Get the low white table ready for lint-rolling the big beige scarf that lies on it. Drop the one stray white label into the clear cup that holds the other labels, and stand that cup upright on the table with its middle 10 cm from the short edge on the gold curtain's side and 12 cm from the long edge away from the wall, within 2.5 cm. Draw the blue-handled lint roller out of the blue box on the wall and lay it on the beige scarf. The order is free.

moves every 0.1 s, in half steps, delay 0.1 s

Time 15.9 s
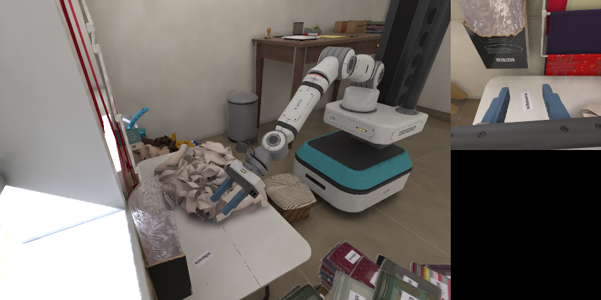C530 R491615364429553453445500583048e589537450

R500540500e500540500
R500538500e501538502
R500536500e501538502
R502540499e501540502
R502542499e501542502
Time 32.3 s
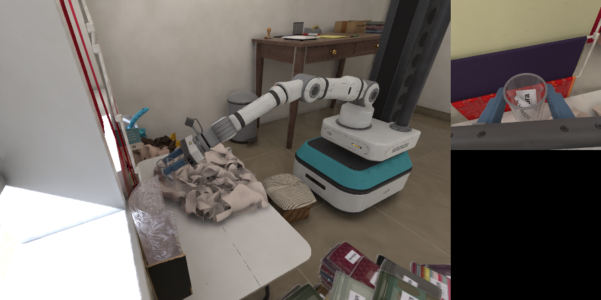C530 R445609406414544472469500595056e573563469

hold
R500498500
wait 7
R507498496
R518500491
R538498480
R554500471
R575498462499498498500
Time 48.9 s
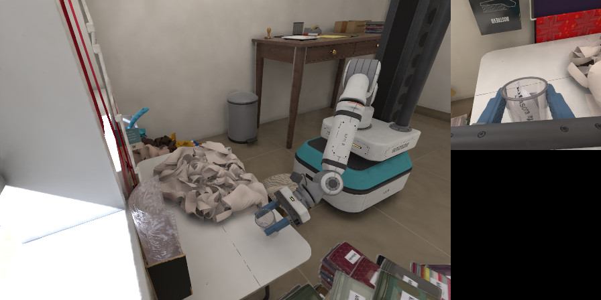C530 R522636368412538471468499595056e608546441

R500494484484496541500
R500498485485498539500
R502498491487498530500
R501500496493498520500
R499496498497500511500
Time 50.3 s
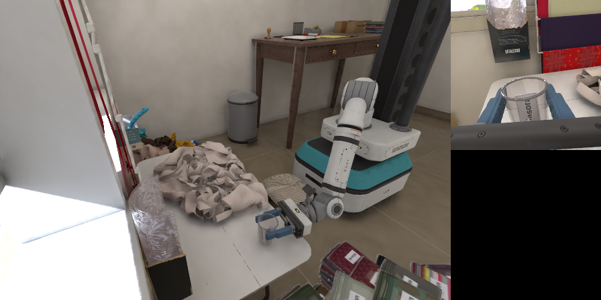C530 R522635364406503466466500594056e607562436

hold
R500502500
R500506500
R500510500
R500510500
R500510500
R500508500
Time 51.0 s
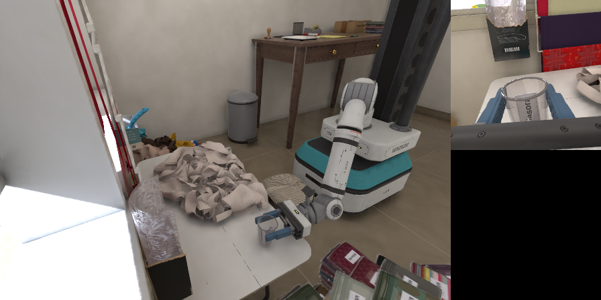C530 R521637364406503466466500594056e607563435

hold
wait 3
R502502501
hold
hold
hold
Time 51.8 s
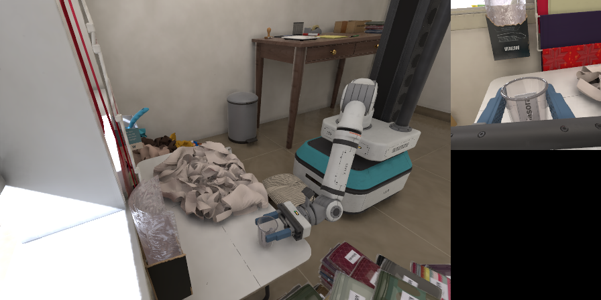C530 R522637364406503466466500594056e607564435

R500502500500500500532
hold
hold
hold
hold
hold
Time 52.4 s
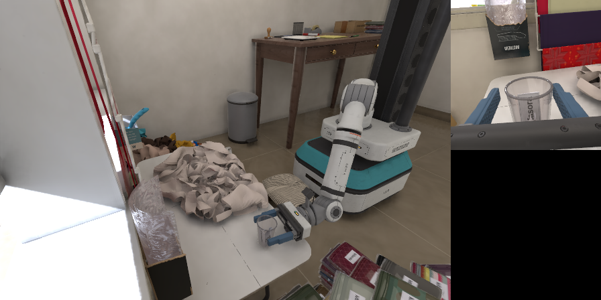C530 R522638364406503466466500594082e607564435

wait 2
R502496499
R507488502
R514472505501500496500
R520456507504500491500
R522440507506500484500
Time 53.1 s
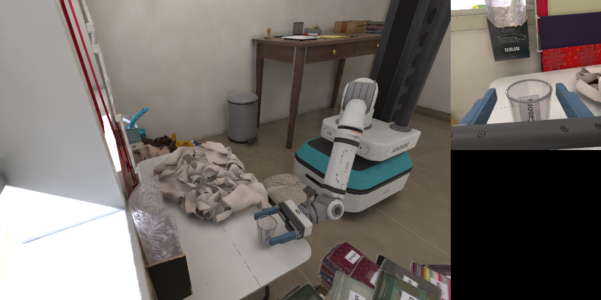C530 R523636365406504466466500594088e608561435

R525436508508500477500
R523440508508500475500
R519456508507500480500
R511476503505500486500
R504488501
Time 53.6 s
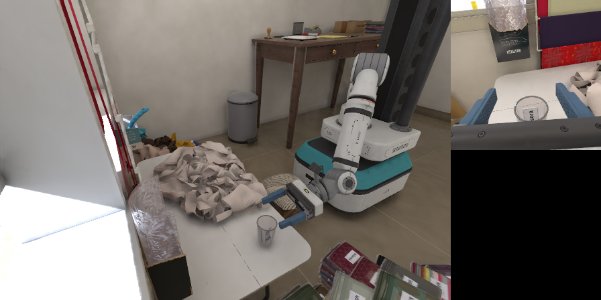C530 R528622367408521467466500594088e613540441

hold
hold
hold
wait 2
R492494510503500495500
R481488524504502493500
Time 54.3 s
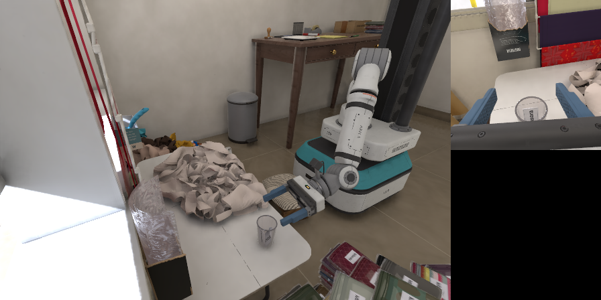C530 R529621367409524467466500594088e614538442

R465476547507502486500
R452472562511502479497
R442458579510502475500
R441460582510500475500
R440458586507500478500
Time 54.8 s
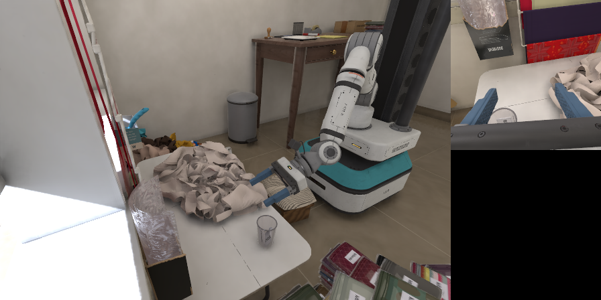C530 R518614381413540471468499595085e610528452

R437458585505498480500
R437458585504498482500
R435458583504498484497
R435458583501498489500
R433458584500498494500
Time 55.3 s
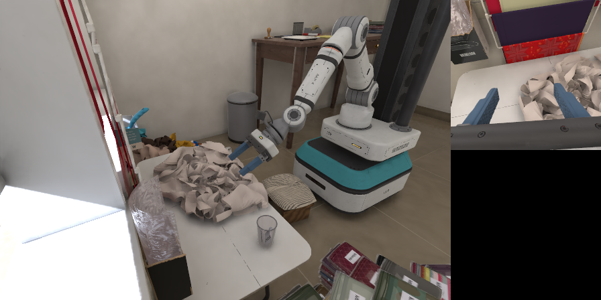C530 R502603402421555471466500594082e604516468

R433460584501500496500
R431460582
R428462581500500500500
R426462581501500502497
R426464581499500504500
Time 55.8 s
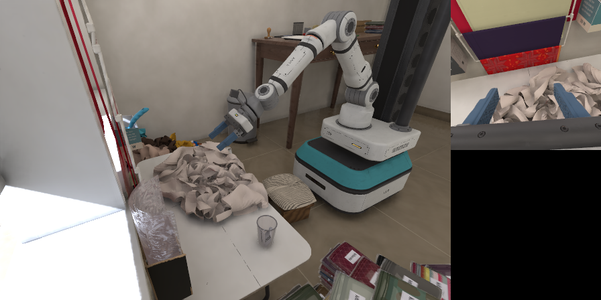C530 R485594422423557471465501594082e598512481

R426464581500500506500
R424468580498500507500
R421468579498500507500
R419468579496500509500
R419468579496500509500
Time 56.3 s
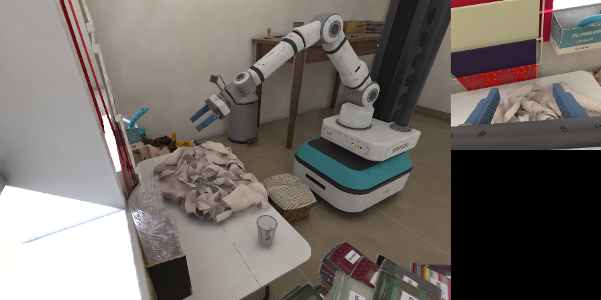C530 R466586442420552470465501594079e591514491

R419468579495500512497
R417468578495500514500
R417470578494500516500
R417472576494500518500
R420472575494500518500
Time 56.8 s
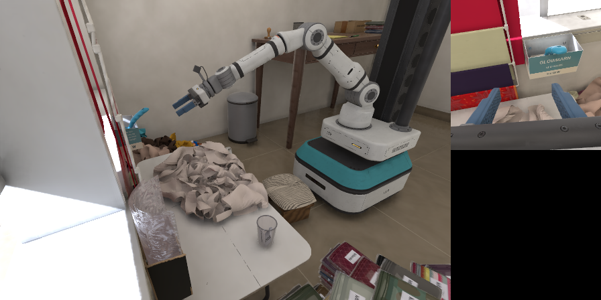C530 R446579462415542468465501593076e582521501

R427474569494500518500
R444480554495500514500
R462486537496500509500
R482492517
hold
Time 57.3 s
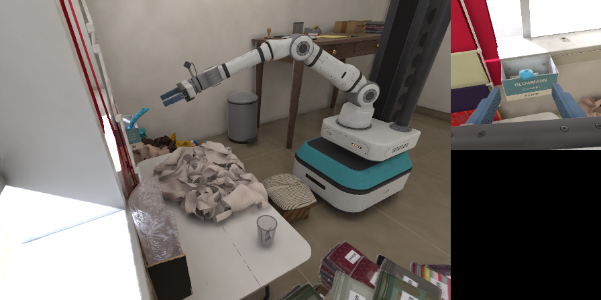C530 R432574476411531466464500593076e573531508

hold
hold
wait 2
R490504494499502504490
R479510489498502507486
R460524482497502511500
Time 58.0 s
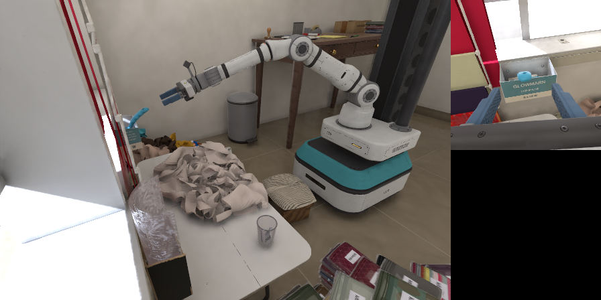C530 R431574476411530466465500594076e572532508

R448526476495504514500
R441532474494504516500
R444522477494504518500
R452514484494502518500
R463506487494502516500
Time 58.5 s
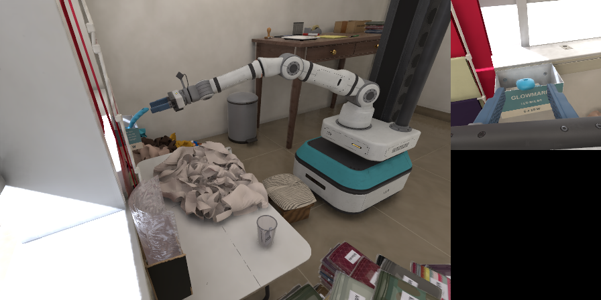C530 R419581470407519468467500594062e564551504

R473502493495500514500
R480500495497500511500
R487498497
R493498498497500505500
hold
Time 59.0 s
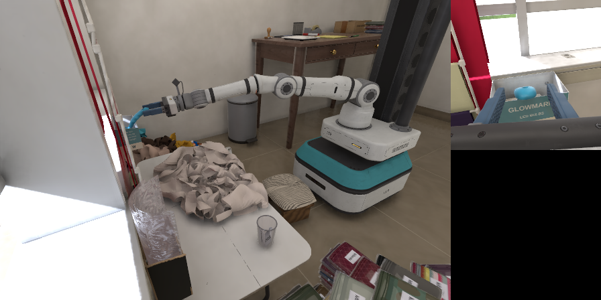C530 R412582468406508468468500595062e559570503

hold
hold
hold
R500500500500500500460
R500498500500500500460
R500498500500500500460
